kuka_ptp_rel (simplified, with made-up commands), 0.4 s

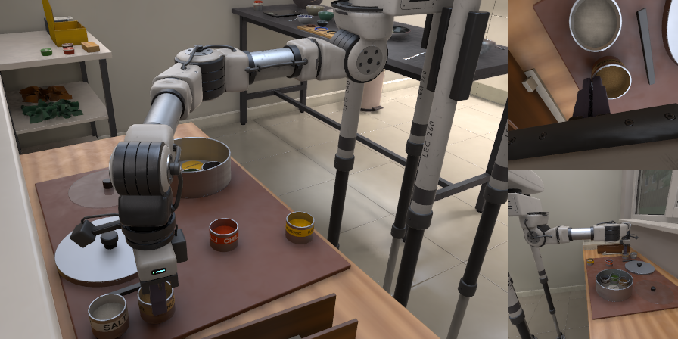R joints 6 89 -92 72 -90 88 -110, 781 312 51, 0 0 -100, -7 -100 0, 2. Torso joints 631. Base. Camera 857 804 534, -37 -80 -48, -91 41 1

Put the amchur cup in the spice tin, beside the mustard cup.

PTP_REL {A1 3.04, A2 4.56, A3 3.19, A4 4.11, A5 3.54, A6 4.14, A7 4.74}
GRIP(0.0)
